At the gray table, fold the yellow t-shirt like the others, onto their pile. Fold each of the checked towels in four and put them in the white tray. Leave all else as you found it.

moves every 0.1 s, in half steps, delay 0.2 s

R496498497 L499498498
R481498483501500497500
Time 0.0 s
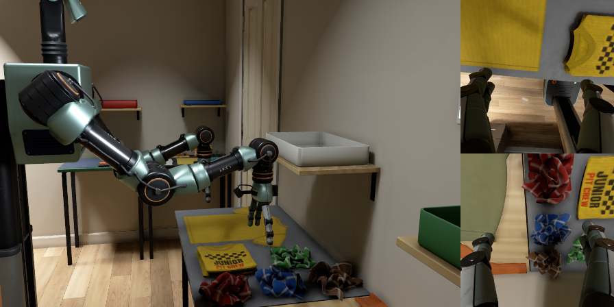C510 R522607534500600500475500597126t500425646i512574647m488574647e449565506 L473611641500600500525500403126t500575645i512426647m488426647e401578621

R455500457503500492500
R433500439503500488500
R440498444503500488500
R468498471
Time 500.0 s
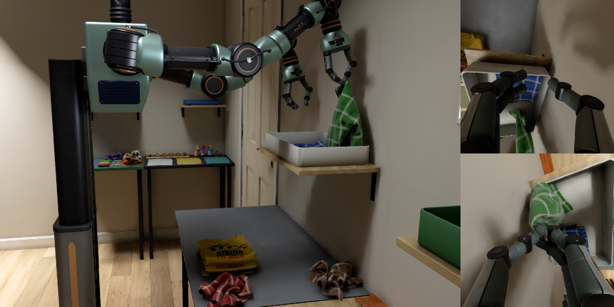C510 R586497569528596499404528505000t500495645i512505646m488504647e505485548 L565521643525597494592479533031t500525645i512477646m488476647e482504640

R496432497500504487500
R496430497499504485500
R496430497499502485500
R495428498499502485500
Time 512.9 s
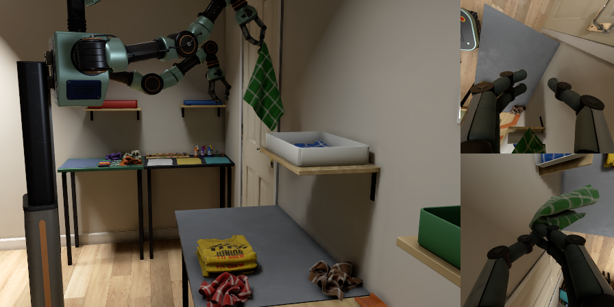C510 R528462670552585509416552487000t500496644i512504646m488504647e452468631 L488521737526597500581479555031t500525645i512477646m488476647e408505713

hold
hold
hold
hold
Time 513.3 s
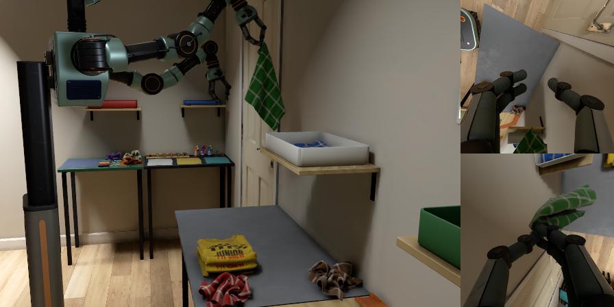C510 R528462670552585509416552487000t500496644i512504646m488504647e452468631 L488521737526597500581479555031t500525645i512477646m488476647e408505713

hold
hold
hold
hold
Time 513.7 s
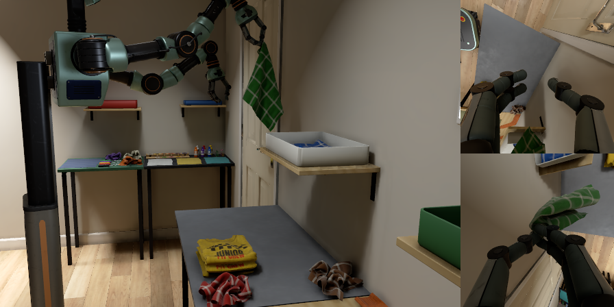C510 R528462670552585509416552487000t500496644i512504646m488504647e452468631 L488521737526597500581479555031t500525645i512477646m488476647e408505713

hold
hold
hold
hold
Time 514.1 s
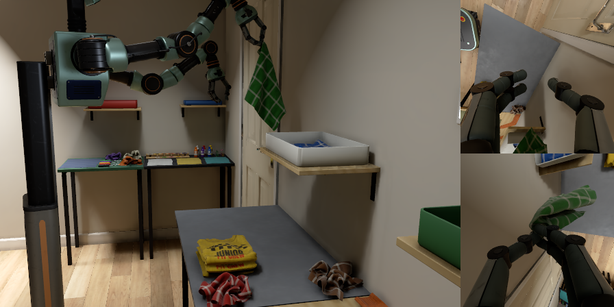C510 R528462670552585509416552487000t500496644i512504646m488504647e452468631 L488521737526597500581479555031t500525645i512477646m488476647e408505713

hold
hold
hold
hold
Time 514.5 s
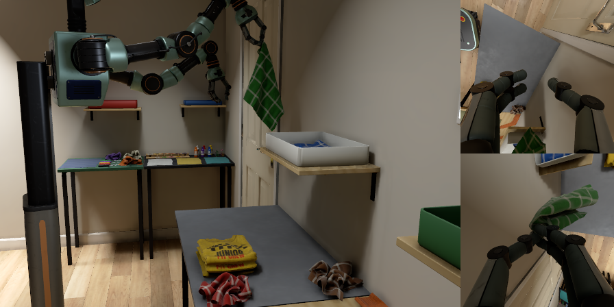C510 R528462670552585509416552487000t500496644i512504646m488504647e452468631 L488521737526597500581479555031t500525645i512477646m488476647e408505713

hold
hold
hold
hold
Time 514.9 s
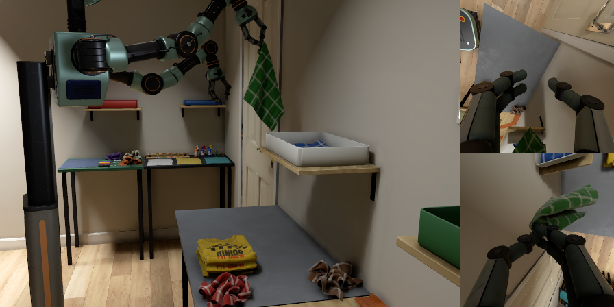C510 R528462670552585509416552487000t500496644i512504646m488504647e452468631 L488521737526597500581479555031t500525645i512477646m488476647e408505713

hold
hold
hold
hold
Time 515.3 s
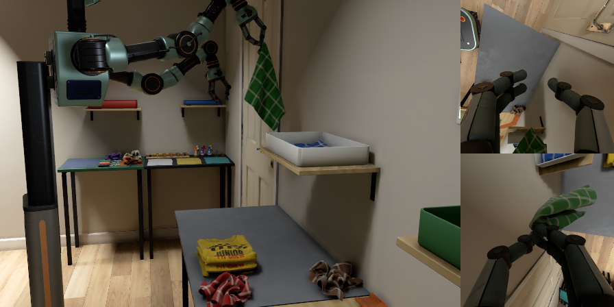C510 R528462670552585509416552487000t500496644i512504646m488504647e452468631 L488521737526597500581479555031t500525645i512477646m488476647e408505713

hold
hold
hold
hold
